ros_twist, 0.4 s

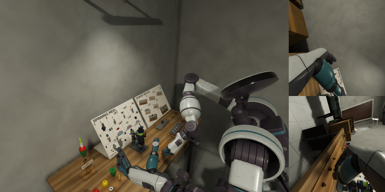R 528 169 46, 69 1 -73, 0 100 2, 4, tips 22 40 152, 24 74 155, 9 55 80. L 450 531 409, 68 -72 12, -72 -65 24, 119, tips 21 14 152, 30 -130 154, 6 -130 154. Base. Camera 170 866 817, 54 -73 -41, -81 -58 -3

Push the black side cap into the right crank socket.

right_twist: {linear: {x: 0.052, y: -0.017, z: 0.030}, angular: {x: 0.40, y: 0.39, z: -0.40}}
right_gripper: {position: 0.000}
right_thumb: {thumb_x: 0.000, thumb_y: 0.000, thumb_z: 0.000}
right_index: {index_x: 0.000, index_y: 0.000, index_z: 0.000}
right_middle: {middle_x: 0.000, middle_y: 0.000, middle_z: 0.000}
left_twist: {linear: {x: 0.000, y: 0.000, z: 0.000}, angular: {x: 0.00, y: 0.00, z: 0.00}}
left_gripper: {position: 0.119}
left_thumb: {thumb_x: 0.000, thumb_y: 0.000, thumb_z: 0.000}
left_index: {index_x: 0.000, index_y: 0.000, index_z: 0.000}
left_middle: {middle_x: 0.000, middle_y: 0.000, middle_z: 0.000}
cmd_vel: {linear: {x: 0.000, y: 0.000}, angular: {z: 0.000}}
